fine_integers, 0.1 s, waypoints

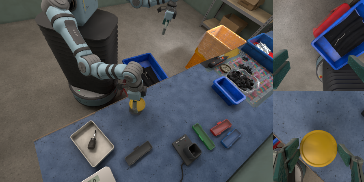R 504 -432 104, 22 1 -98, 0 -100 -1, 84. L 552 212 130, 0 0 -100, 0 -100 0, 120. Camera 494 -743 704, -2 53 -85, 96 23 13
50416,-43159,10432,-31155,-31,-3442,8443,55199,21173,12996,-31415,-3,8,12000

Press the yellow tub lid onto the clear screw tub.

50424,-43159,9470,-31229,62,-3448,7077,55198,21157,12907,-31415,-3,9,12000
